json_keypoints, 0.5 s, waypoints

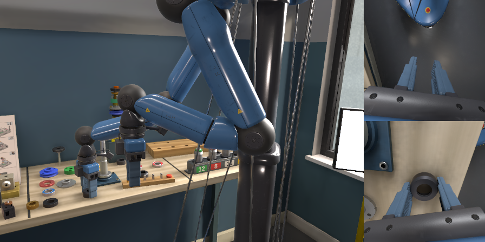R 494 20 16, 0 0 -100, -88 48 0, 49. L 205 223 203, 0 1 -100, -59 81 0, 30. Base. Camera -127 890 548, 27 -93 -24, -96 -29 2
{"right": {"points": [494.7, 20.5, 136.1, 524.5, 3.6, 16.1, 464.4, 36.9, 16.1]}, "left": {"points": [204.8, 222.4, 323.2, 190.2, 243.5, 203.3, 219.9, 202.9, 203.1]}, "base": [0.0, 0.0, 0.000]}

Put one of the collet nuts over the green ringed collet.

{"right": {"points": [494.3, 20.2, 155.3, 519.5, 5.9, 35.2, 468.0, 34.0, 35.3]}, "left": {"points": [205.1, 222.5, 323.0, 190.4, 243.6, 203.2, 220.1, 203.0, 202.9]}, "base": [0.0, 0.0, 0.001]}
